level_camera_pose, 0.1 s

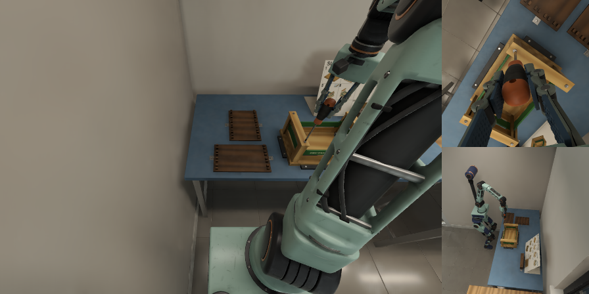R 353 368 443, 0 100 0, -76 0 65, 31. Base. Head 0 53. Camera 688, 0 79 61, 100 0 0
R588592361500600500424500565031 B500500500 E500500

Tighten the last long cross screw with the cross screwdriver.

R588593361500600500424500565022
